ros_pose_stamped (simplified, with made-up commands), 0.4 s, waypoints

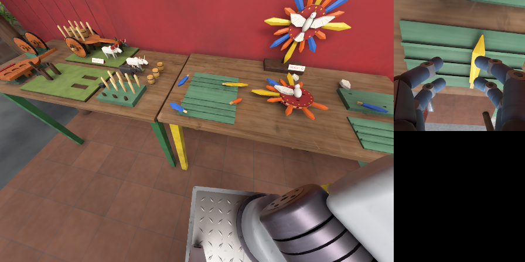R 680 -568 944, 0 -1 -100, -1 -100 1, 45, tips 19 -31 147, 18 30 146, -18 31 146, -18 -31 146. Base. Camera 306 197 1299, 56 6 -83, 10 -100 0
pose: {position: {x: 0.6803, y: -0.5684, z: 0.9435}, orientation: {x: 1.000, y: -0.003, z: 0.000, w: 0.005}}
gripper: {position: 0.0452}
thumb: {thumb_x: 0.0186, thumb_y: -0.0309, thumb_z: 0.1466}
index: {index_x: 0.0184, index_y: 0.0303, index_z: 0.1462}
middle: {middle_x: -0.0184, middle_y: 0.0305, middle_z: 0.1464}
ring: {ring_x: -0.0184, ring_y: -0.0305, ring_z: 0.1463}
base: {forward: 0.0000, left: 0.0000, turn_left: 0.000}

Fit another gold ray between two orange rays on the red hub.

pose: {position: {x: 0.6748, y: -0.6142, z: 0.9335}, orientation: {x: 0.998, y: -0.068, z: 0.001, w: 0.009}}
gripper: {position: 0.0453}
thumb: {thumb_x: 0.0186, thumb_y: -0.0307, thumb_z: 0.1465}
index: {index_x: 0.0184, index_y: 0.0304, index_z: 0.1461}
middle: {middle_x: -0.0184, middle_y: 0.0304, middle_z: 0.1463}
ring: {ring_x: -0.0184, ring_y: -0.0314, ring_z: 0.1467}
base: {forward: -0.0001, left: -0.0003, turn_left: 0.000}
